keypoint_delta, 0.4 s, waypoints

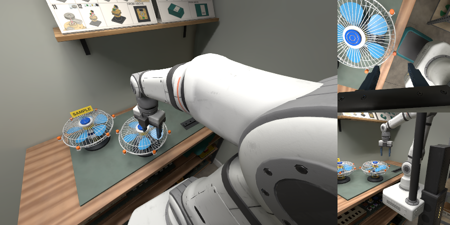R -70 416 340, 0 100 0, 87 0 -49, 61. Base. Camera 707, 0 67 74, 100 0 0

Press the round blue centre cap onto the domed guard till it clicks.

done
